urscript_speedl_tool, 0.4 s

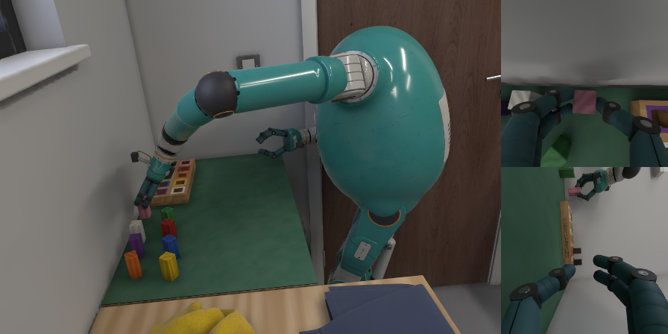R -9 527 1355, -95 -2 -30, 2 -100 0, 23, tips 0 -20 146, 12 19 147, -12 20 147. L -363 534 1027, -55 83 -1, -1 0 100, 23, tips 0 20 145, 12 -20 146, -12 -20 147. Base. Camera 1415, -4 41 91, 100 10 0

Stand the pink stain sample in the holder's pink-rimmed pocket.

speedl(in_tool([0.000, 0.000, 0.000, 0.00, 0.00, 0.00]), a=5) # right
rq_move(209) # right
set_thumb([0.000, 0.000, 0.000]) # right
set_index([0.000, 0.000, 0.000]) # right
set_middle([0.000, 0.000, 0.000]) # right
speedl(in_tool([0.043, 0.065, -0.093, 0.00, 0.00, 0.00]), a=5) # left
rq_move(238) # left
set_thumb([0.000, 0.000, 0.000]) # left
set_index([0.000, 0.000, 0.000]) # left
set_middle([0.000, 0.000, 0.000]) # left
set_base([0.000, 0.000, 0.000])
